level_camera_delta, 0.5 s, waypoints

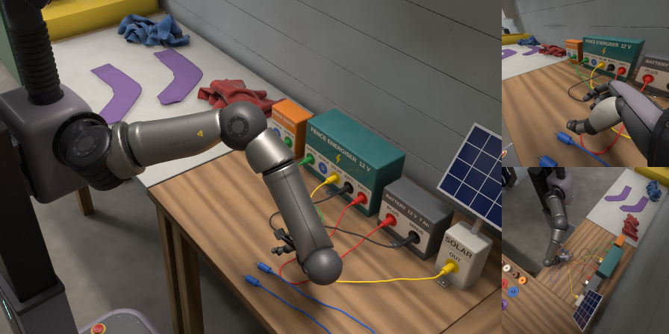R 73 889 839, -61 66 43, 56 -1 83, 30, tips 13 10 105, 12 69 105, 6 36 63, -8 34 56. Base. Camera 974, 0 63 78, 100 0 0

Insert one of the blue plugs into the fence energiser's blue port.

R501532467498491500501t500500500i500500500m500500500r500500500 B500500500
